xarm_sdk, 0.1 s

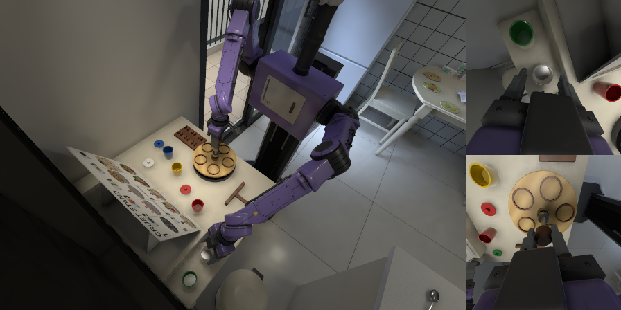R 413 -85 168, 0 1 -100, -96 -29 0, 33. L 718 209 82, 34 -16 -93, -42 -91 0, 65. Base. Camera 874 325 885, -51 -35 -79, -69 71 14
right.set_servo_cartesian([412.9, -85.1, 167.8, -179.8, 0.7, -73.1])
right.set_gripper_position(299)
left.set_servo_cartesian([717.8, 208.5, 82.3, 179.9, -22.2, -24.6])
left.set_gripper_position(588)
base.move(0.0, 0.0, 0.0)

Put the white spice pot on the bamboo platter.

right.set_servo_cartesian([414.6, -88.2, 168.8, -180.4, 0.3, -101.4])
right.set_gripper_position(1)
left.set_servo_cartesian([718.2, 207.7, 82.0, 179.9, -22.2, -24.6])
